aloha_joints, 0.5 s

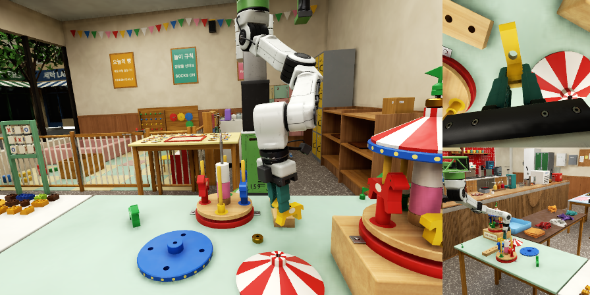R joints -33 61 91 44 -65 -74 38, 892 60 111, -6 10 -99, 81 59 0, 21. Torso joints 607. Base. Camera 1475 7 382, -97 -15 -20, -15 99 -5
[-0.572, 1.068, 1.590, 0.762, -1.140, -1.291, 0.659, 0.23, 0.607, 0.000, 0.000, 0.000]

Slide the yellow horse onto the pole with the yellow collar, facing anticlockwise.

[-0.496, 1.152, 1.452, 0.860, -1.202, -1.501, -0.210, 0.00, 0.608, 0.000, 0.000, 0.000]
